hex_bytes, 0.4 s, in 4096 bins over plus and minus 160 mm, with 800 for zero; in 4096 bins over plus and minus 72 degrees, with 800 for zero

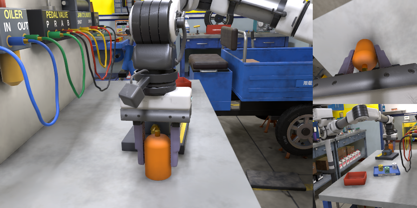R -2 234 449, 0 100 -1, -98 1 18, 46. Camera 266, -1 29 96, 100 2 0

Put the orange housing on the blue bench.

800800800800800800798
